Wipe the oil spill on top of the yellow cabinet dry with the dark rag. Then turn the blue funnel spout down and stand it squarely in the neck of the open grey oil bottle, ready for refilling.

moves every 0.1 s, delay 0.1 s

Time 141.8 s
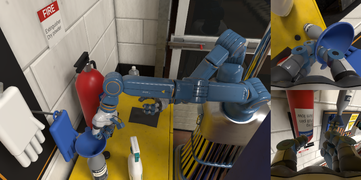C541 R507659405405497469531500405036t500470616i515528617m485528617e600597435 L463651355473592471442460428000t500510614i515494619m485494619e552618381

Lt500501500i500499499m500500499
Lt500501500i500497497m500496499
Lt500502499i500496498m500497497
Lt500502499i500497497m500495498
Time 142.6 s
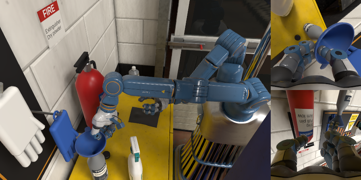C541 R507659405405497469531500405036t500470616i515528617m485528617e600597435 L463651355473592471442460428008t500517615i516485616m484486616e552617381

hold
Li500497501
hold
hold
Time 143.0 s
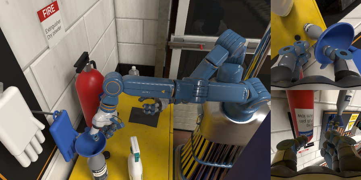C541 R507659405405497469531500405036t500470616i515528617m485528617e600597435 L463651355473592471442460428026t500525615i516477617m484476617e552617381

L504491504
L508481509
L512475512
L514474514
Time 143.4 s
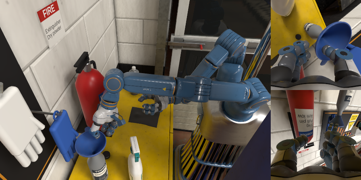C541 R507659405405497469531500405036t500470616i515528617m485528617e600597435 L463648357473592471442460429027t500525615i516476617m484476617e554613379

L516474518e514478492
L519474522e516477491
L521475522
L520477521
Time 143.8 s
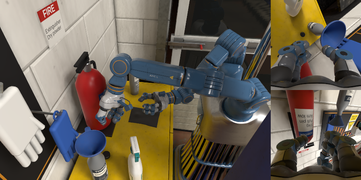C541 R507659405405497469531500405036t500470616i515528617m485528617e600597435 L471635365473592471442460429027t500525615i516476617m484476617e561603375

L515483517
L510489512
L505495506
hold
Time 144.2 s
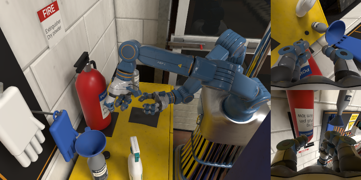C541 R507659405405497469531500405036t500470616i515528617m485528617e600597435 L478628373473592471443460429027t500525615i516476617m484476617e567595374

hold
hold
hold
hold
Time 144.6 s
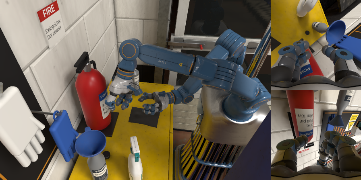C541 R507659405405497469531500405036t500470616i515528617m485528617e600597435 L478627373473592471442460428027t500525615i516476617m484476617e567595374

hold
hold
hold
hold
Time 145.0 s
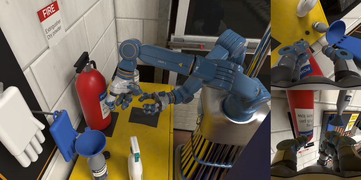C541 R507659405405497469531500405036t500470616i515528617m485528617e600597435 L478627373473592471442460428027t500525615i516476617m484476617e567595374

hold
hold
hold
hold
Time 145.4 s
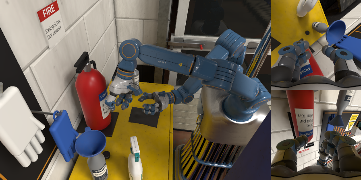C541 R507659405405497469531500405036t500470616i515528617m485528617e600597435 L478627373473592471442460428027t500525615i516476617m484476617e567595374

hold
hold
hold
hold
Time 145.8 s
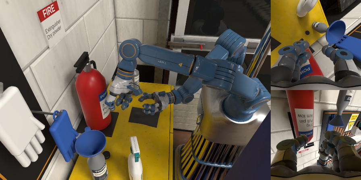C541 R507659405405497469531500405036t500470616i515528617m485528617e600597435 L478627373473592471442460428027t500525615i516476617m484476617e567595374

done
